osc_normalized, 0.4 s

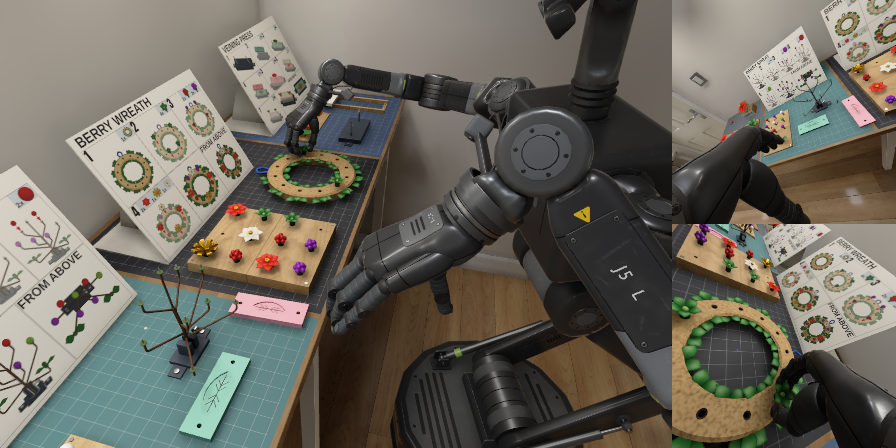R 521 -466 42, 0 0 -100, 81 58 0, 26, tips 15 27 124, 24 68 125, 6 68 125, -10 42 57, -22 40 53. L 401 336 272, 0 0 -100, -100 0 0, 96, tips 15 12 123, 21 -106 124, 4 -106 125, -13 -107 122, -28 -104 102. Base. Camera 480 663 633, -4 -80 -61, -100 4 2

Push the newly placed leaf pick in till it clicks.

[0.000, 0.000, 0.000, 0.000, 0.000, 0.000, 0.14, 0.000, -0.011, 0.000, 0.000, 0.008, 0.000, 0.006, 0.007, 0.006, 0.001, -0.015, 0.024, -0.004, 0.000, 0.008, 0.000, 0.000, 0.000, 0.000, 0.000, 0.000, -1.00, 0.000, 0.000, 0.000, 0.000, 0.000, 0.000, 0.000, 0.000, 0.000, 0.000, 0.000, 0.000, 0.000, 0.000, 0.000, 0.000, 0.000, 0.000]
